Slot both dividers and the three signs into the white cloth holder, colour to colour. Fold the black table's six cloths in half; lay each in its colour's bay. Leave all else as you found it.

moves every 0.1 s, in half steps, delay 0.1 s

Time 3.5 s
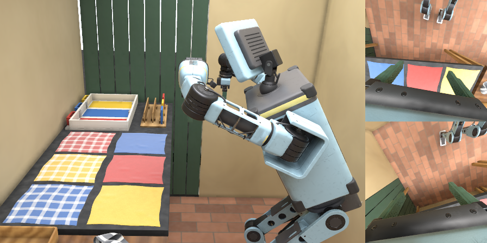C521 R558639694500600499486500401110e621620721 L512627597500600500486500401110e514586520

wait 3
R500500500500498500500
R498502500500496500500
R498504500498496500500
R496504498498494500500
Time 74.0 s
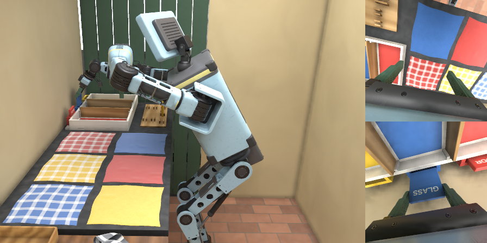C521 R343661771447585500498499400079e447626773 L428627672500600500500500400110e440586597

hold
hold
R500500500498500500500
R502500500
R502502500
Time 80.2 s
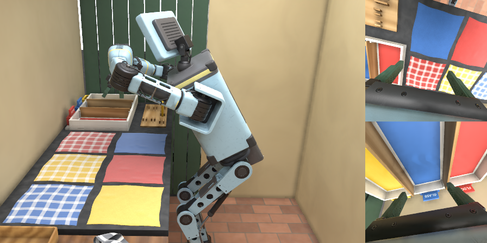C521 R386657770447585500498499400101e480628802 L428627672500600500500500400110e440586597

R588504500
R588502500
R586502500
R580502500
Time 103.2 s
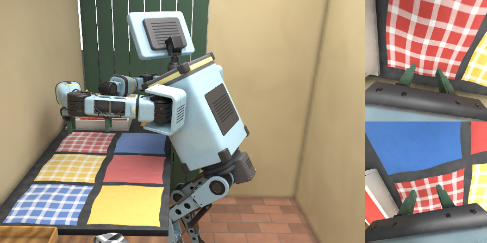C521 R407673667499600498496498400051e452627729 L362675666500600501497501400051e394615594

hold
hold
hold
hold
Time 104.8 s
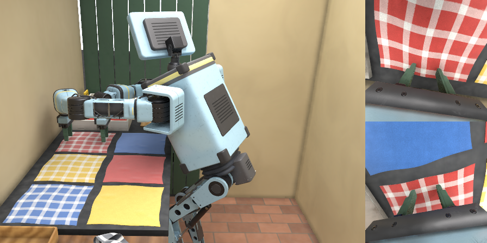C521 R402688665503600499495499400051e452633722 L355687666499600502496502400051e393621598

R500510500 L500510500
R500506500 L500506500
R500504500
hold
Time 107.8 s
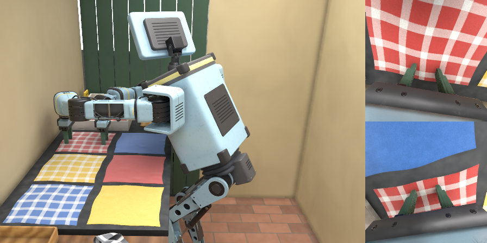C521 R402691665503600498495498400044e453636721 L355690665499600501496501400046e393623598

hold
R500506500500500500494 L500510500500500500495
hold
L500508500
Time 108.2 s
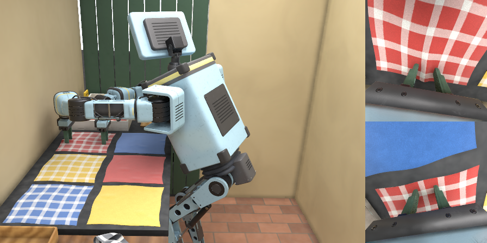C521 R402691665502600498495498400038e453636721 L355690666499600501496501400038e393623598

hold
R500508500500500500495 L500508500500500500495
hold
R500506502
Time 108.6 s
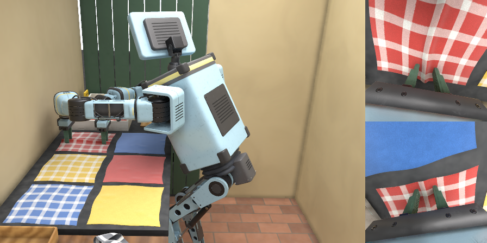C521 R402691665502600498495498400034e453636721 L355690666499600501496501400034e393623598

L500510500
R500506500500500498495 L500510500500500498495
L500508500
hold
hold
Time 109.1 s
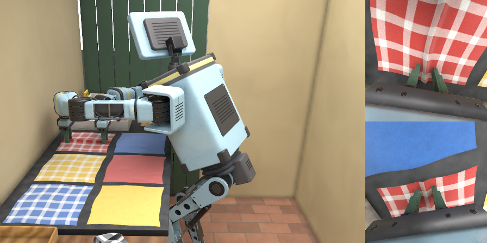C521 R402691665503600498495498400029e453636721 L355690665499600501496501400030e393623598

R500506500500502500495 L500510500500500500494
hold
R500506502500500500500 L500508500
hold
R500508502500500500495 L500508500500500500495
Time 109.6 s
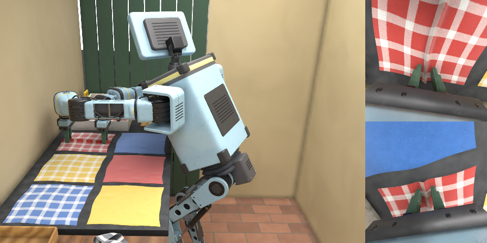C521 R402691665502600498494498400025e453636721 L355690665499600501496501400025e393623598

hold
R500506500
L500510500
R500506500500500498495 L500510500500500498495
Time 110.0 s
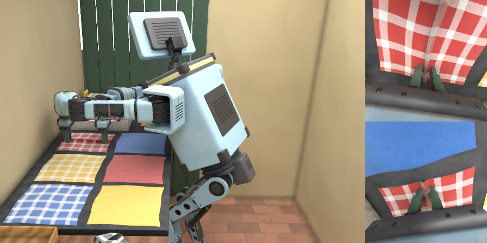C521 R402691665502600498494498400020e453636721 L355690665499600501496501400021e393623598

hold
hold
R500508502 L500508500
R500508502500500500492 L500508500500500500492
R500506500500500500492 L500508500500500500492
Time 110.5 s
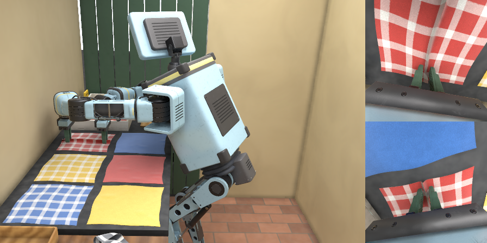C521 R402691665503600498494498400016e453636721 L355690665499600501496501400016e393623598

R500506500500500500495 L500510500
L500510500500500500495
hold
L500508498
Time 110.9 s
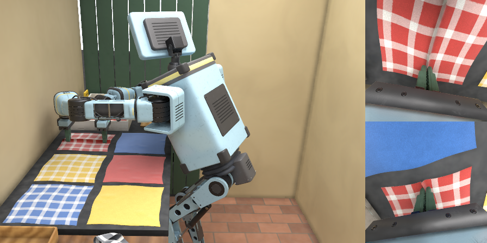C521 R402691665502600498495498400002e453636721 L355690666499600501496501400002e393623598

R500508500
hold
L500510500
R500506500
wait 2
R500502502 L500504498
R498496502 L500498498
R498486502 L500488498500502498500
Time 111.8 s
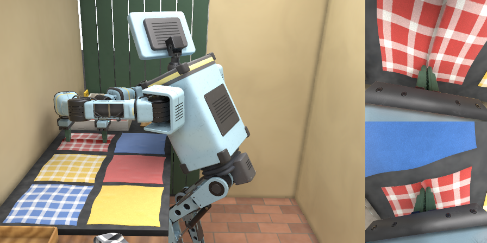C521 R402691665503600498495498400002e453636721 L355690666499600501496501400002e393623598

R500476500 L502478500
R500474500 L502474500
R498476500502500498500 L500476500
R498476500 L500476498
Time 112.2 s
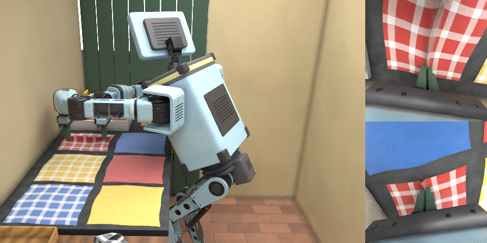C521 R402687665503600498494498400002e453634722 L355685665499600501496501400002e393621597

R500474500 L500476498
R500472502 L502470500
R500468502 L502466500
R500464500 L502462500
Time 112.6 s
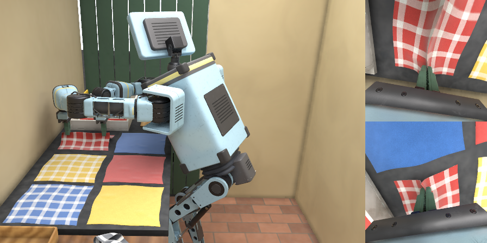C521 R402681665503600499495499400002e452631721 L356679665499600501496501400002e392618597

R502460500 L504460498
R502458500 L504458498
R502460502502500500500 L504460498
R504460500e496472498 L506460496
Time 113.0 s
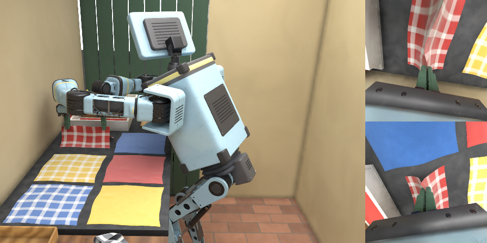C521 R402671665503600499495499400002e451627721 L356670665500600501496501400002e393614596

R508462497e500472504 L510462495500498498500
R517466493500498500500e500468506 L517466489
R523472492e501464510 L523470486500498500500
R523476492500498498500 L523474486500498500500
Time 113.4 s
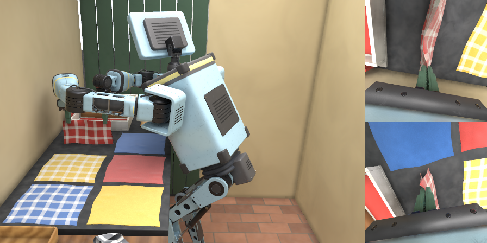C521 R404663664503600499496499400002e451621722 L359662663500600501497501400002e393610593

R521480491500498498500 L519480487500496500500
R515486491 L515486489
R508490495500498500500 L511492493
R504496496
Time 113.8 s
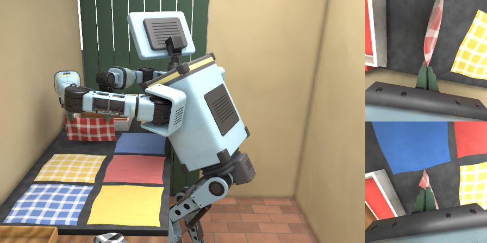C521 R408659662503600499497499400002e451617723 L363658660500600502499502400002e393608588

hold
L500500500
hold
R500500500
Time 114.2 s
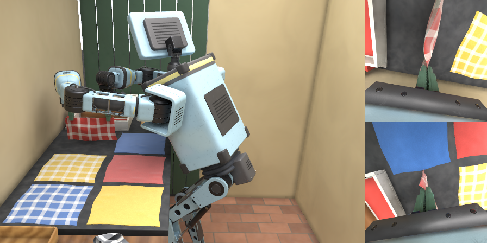C521 R409659662503600499498499400002e451617723 L364658660500600501498501400002e393608588

hold
hold
hold
hold
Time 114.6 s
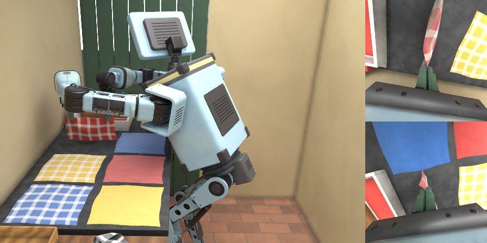C521 R409659662503600499498499400002e451617723 L364658660500600501498501400002e393608588

hold
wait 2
B501499500
B502496500
B505490500
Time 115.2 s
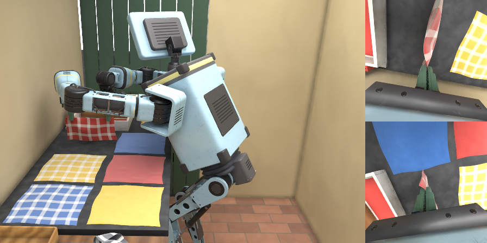C521 R409659662503600499498499400002e451617723 L364658660500600502498502400002e393608588

B508484500
B510479500
B512474500
L500500500 B515471500
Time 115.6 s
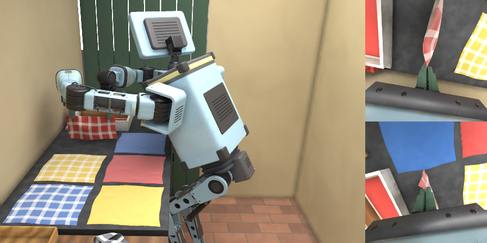C521 R409659669503600499498499400002e451617730 L364658667500600502498502400002e393608595

B516468500
B517466500
B517465500
B517465500
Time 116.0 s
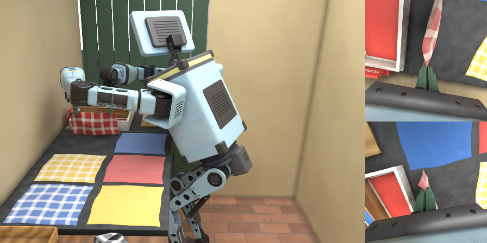C521 R409659684503600499498499400002e451617745 L364658683500600502498502400002e393608610

B516467500
B515469500
B514472500
B512476500
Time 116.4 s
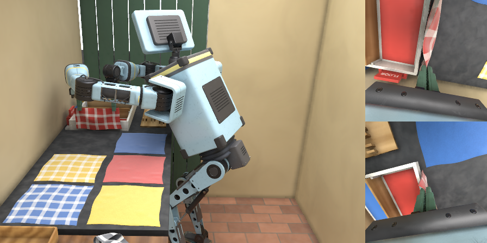C521 R409659701503600499498499400002e452617762 L364658699500600501498501400002e394608627

B509482500
B506487500
B504493500
hold
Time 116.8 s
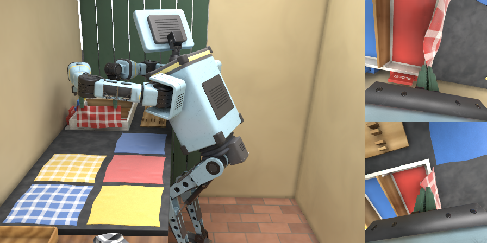C521 R409659711503600499498499400002e452617771 L364658709500600501498501400002e394608636

hold
hold
hold
hold
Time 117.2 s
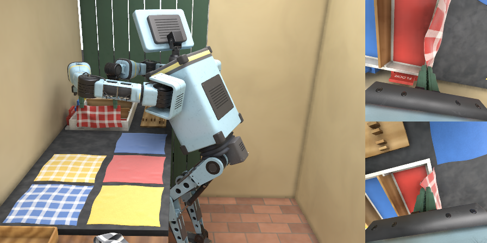C521 R409659711503600499498499400002e452617772 L364658709500600502499502400002e393608637

hold
hold
R500504504 L500504504
R501510510 L499508512
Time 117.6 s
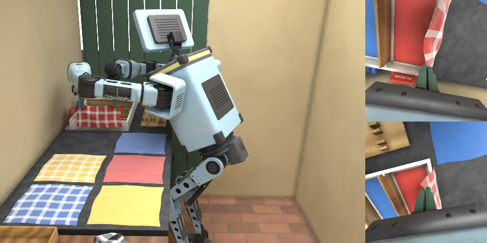C521 R409659711503600499498499400002e452617772 L364658709500600502498502400002e393608637

R501516518 L501514520
R500520524498500500500 L500520524
R500522526 L500522524
R502522524 L500520526
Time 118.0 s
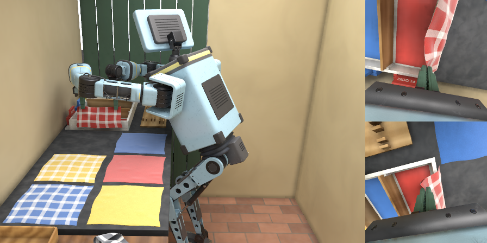C521 R409663715503600498497499400002e452619775 L364662714500600501498501400002e393609640

R502522526 L500520526502500502500
R502524526 L500522526
R500524524498498500500 L500522526
R500522524 L500520526
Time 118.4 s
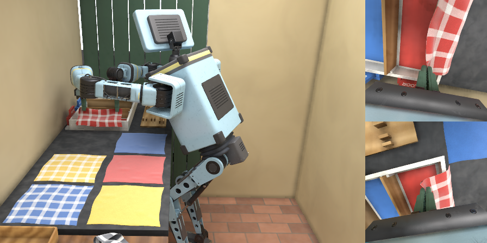C521 R410668721503600498498498400002e454622781 L364666719499600502498502400002e393611646

R500522524 L498520524
R502522522 L500522524
R501522520 L500522522
R501522518 L500522522
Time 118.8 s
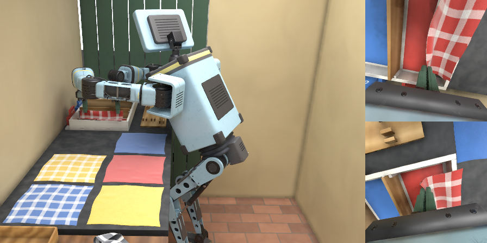C521 R410673726503600498498498400002e456625785 L364671725499600502498502400002e393614651

R501522520 L501522520
R501524520 L501522520
R501524518 L499522520
R501522518 L499522520
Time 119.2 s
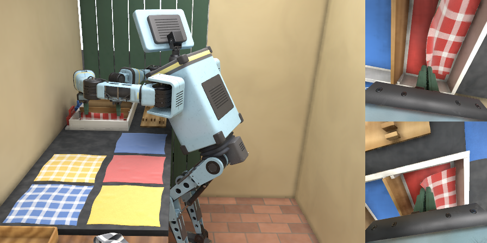C521 R410678730503600498498498400002e458628788 L364676729499600502498502400002e394616656

R501522518 L501522520
R501522518 L501520518
R501518516 L501518516
R501514512 L499514512
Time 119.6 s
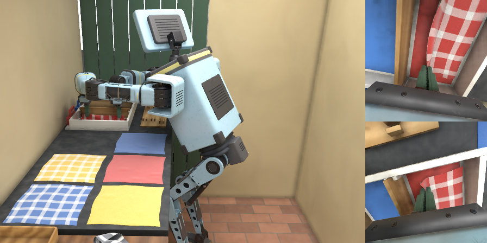C521 R410683734503600498498498400002e460631791 L364680733499600502499502400002e395619661

R501512510498500500500 L499512510
R501512510e505500510 L499512510
R499512510 L501512512
R499510508 L501510510
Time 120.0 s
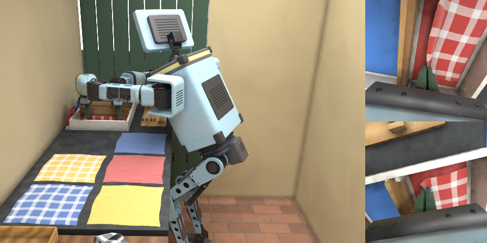C521 R410686737503600497498497400002e461632793 L364683736499600502498502400002e396621664

R500508504 L500508506
R502504502
R500502502 L500504502
R500502502
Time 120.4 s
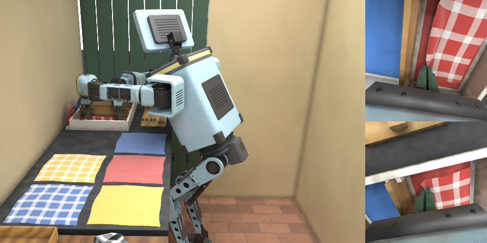C521 R410687738503600497498497400002e461633794 L364684737499600502498502400002e396622666

L500502500
hold
R500500500500500500514 L500500500500498500514
hold
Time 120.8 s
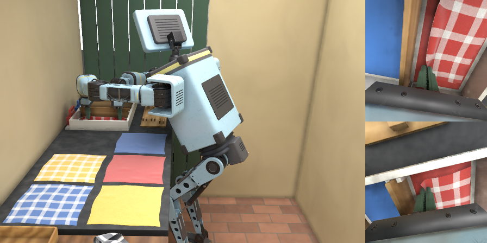C521 R410687738503600497498497400004e462633794 L364685737499600502499502400002e397622666

hold
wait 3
R500496500 L500494500
R500490500 L500490500
R500482500 L500482498
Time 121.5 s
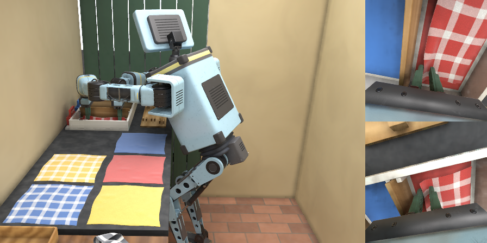C521 R410687738503600497498497400016e462633794 L364684737499600502499502400016e397622666

R500478500 L500478498
R500476500 L500476498
R498476500 L500476498
R498472498502500500500 L500472498
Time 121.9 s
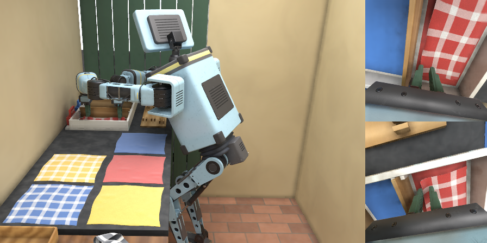C521 R410682738503600497498497400016e461631794 L364680737499600502499502400016e396620665

R500470496502500500504 L500468498500500498504
R500464496 L500464496
R498462494500500500507 L499462492500500500504
R497464486 L499464484
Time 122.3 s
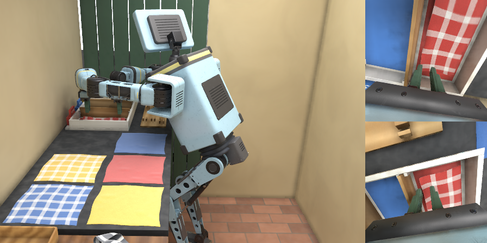C521 R410676737503600498498498400020e460627794 L364673736500600502499502400020e396616664

R498466474500502500508 L498468474500502500508
R497474458 L497480460
R498486446500502500508e481484461 L496490450498502500508
R496492442500504500500 L494498443498504500500
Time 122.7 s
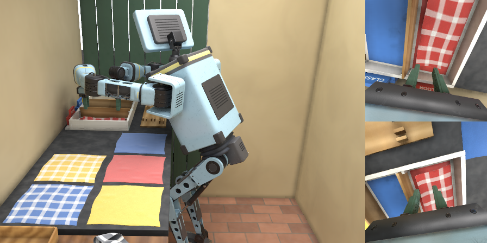C521 R410668731503600497497498400032e458624789 L364666731499600502498502400032e395613658

R496494442500504502506 L494498443498504500506
R496496446 L496500448498502498500
R497494454498502500500 L497498456498502498500
R498496468 L498500468e498492476
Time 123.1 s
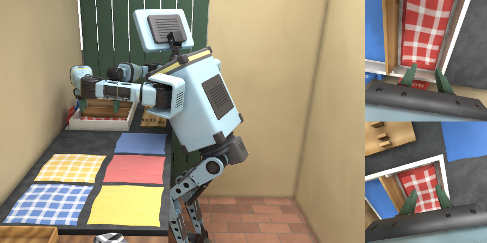C521 R409667719502600497495498400046e454622780 L362666719500600501496501400046e393612647

R499498480500502500500 L497500480498500500500
R499500490
R498500496500500502503 L500500498500500500503
L500500500
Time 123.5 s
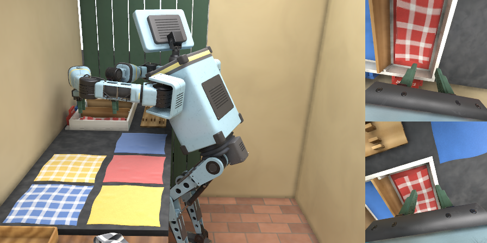C521 R408666714503600497493497400046e452621775 L362666714500600500496500400046e393611643

R502500500500500500500
hold
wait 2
B499501500
B494504500
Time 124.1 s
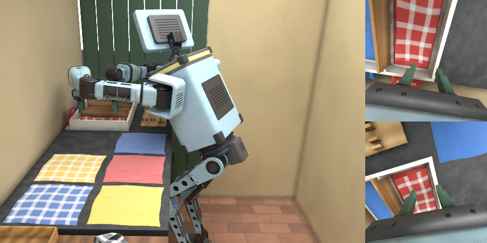C521 R408666713502600497494497400049e452622775 L362666714500600500496500400049e393611642

R500500500 B488508500
B482512500
B476516500
B471520500
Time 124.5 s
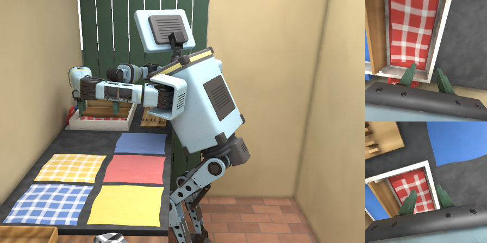C521 R411666709502600497494497400049e455622771 L365666709500600500496500400049e396611638

B466524500
B461527500
B457529500
B453531500
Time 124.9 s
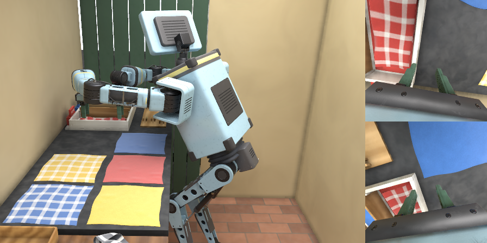C521 R419666693502600497494497400049e464622755 L373666693500600500496500400049e404611622

B450534500
B448536500
B446537500
B445537500
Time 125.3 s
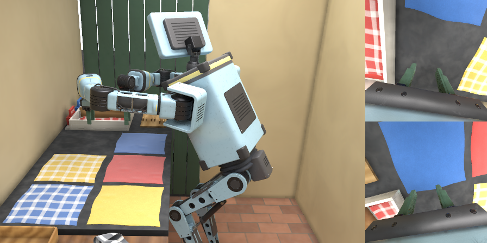C521 R432666670502600497494497400049e476622732 L386666670500600500496500400049e417611599

B444537500
B444537501
B445537501
B447537500
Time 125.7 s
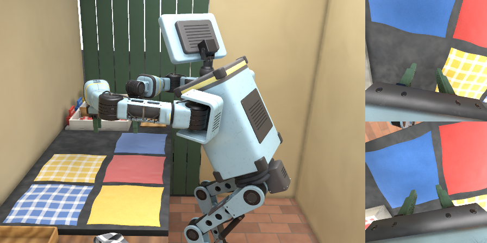C521 R447666644502600497494497400049e491622706 L400666644500600500496500400049e431611573

B450535500
B452532500
B455530500
B460528500
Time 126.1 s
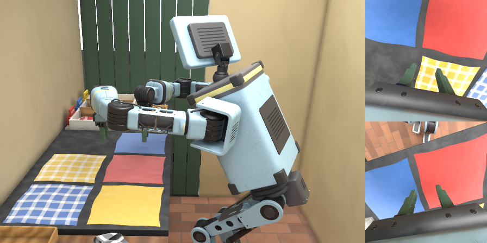C521 R460666620502600497494497400049e504622682 L413666620500600500496500400049e445611549

B464525500
B469521500
B475517500
B480513500
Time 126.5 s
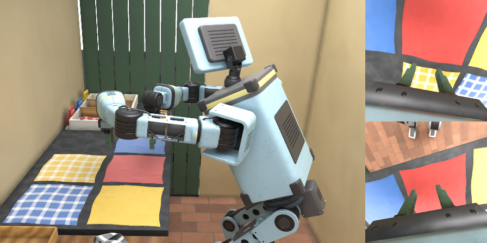C521 R469666603502600497494497400049e513622665 L423666603500600500496500400049e454611532

B486509500
B492506500
hold
hold
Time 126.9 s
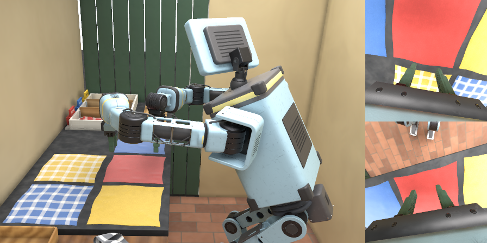C521 R473666596502600497494497400049e517622658 L427666596500600500496500400049e458611525

hold
hold
hold
hold
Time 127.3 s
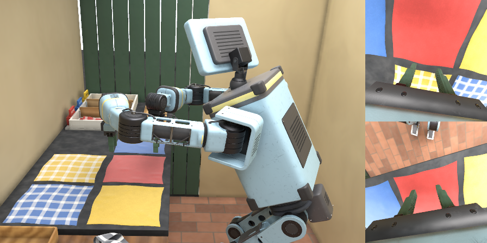C521 R473666596502600497494497400049e517622658 L427666596500600500496500400049e458611525

hold
R500510500 L500510500
R502520500 L500520502
R502534500 L500534502
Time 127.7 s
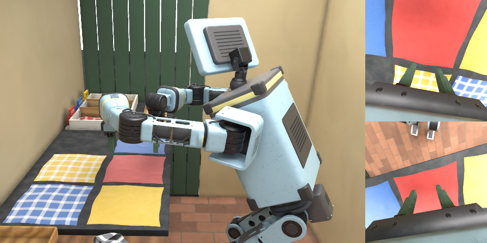C521 R473667596502600497494497400049e517622658 L427666596500600500496500400049e458612525

R502544500 L502544502
R504550500498498500500 L502550502
R502550500 L500550504
R502548500 L502548504
